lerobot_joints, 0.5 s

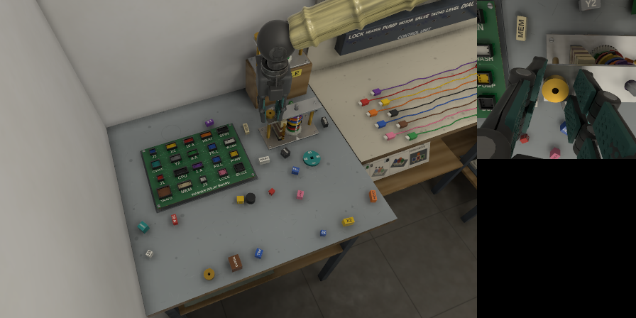R joints 119 40 45 98 -70 -64 -95, 780 -254 945, -1 0 -100, -65 -76 1, 31. Torso joints 657. Base. Camera 396 245 1679, 39 -38 -84, -71 -70 -2
{"j1.pos": 118.5, "j2.pos": 39.7, "j3.pos": 45.2, "j4.pos": 97.9, "j5.pos": -69.6, "j6.pos": -63.7, "j7.pos": -94.7, "grip.pos": 28, "t1.pos": 656.8, "forward.pos": 0.0, "left.pos": 0.0, "turn_left.pos": 0.0}

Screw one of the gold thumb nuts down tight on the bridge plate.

{"j1.pos": 117.4, "j2.pos": 40.4, "j3.pos": 46.9, "j4.pos": 97.8, "j5.pos": -70.8, "j6.pos": -64.7, "j7.pos": -110.0, "grip.pos": 14, "t1.pos": 656.7, "forward.pos": 0.0, "left.pos": 0.0, "turn_left.pos": 0.0}
